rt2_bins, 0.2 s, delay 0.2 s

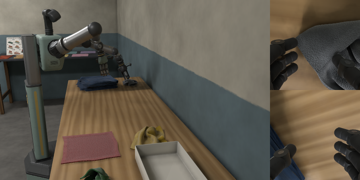R 454 -221 199, 24 -5 -97, -50 -86 -9, 60, tips 0 -39 145, 23 38 146, 0 38 146, -23 38 147. L 794 88 41, 37 -8 -93, -24 -97 -1, 54, tips 0 37 145, 23 -35 147, 0 -35 146, -23 -35 147. Base. Camera -278 -2178 674, 44 85 -29, 89 -46 0

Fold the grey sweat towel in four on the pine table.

0 128 128 128 128 128 128 133 128 128 128 128 128 128 128 128 128 128 128 128 128 128 127 128 128 128 171 128 126 128 128 130 129 128 130 128 128 130 129 128 128 128
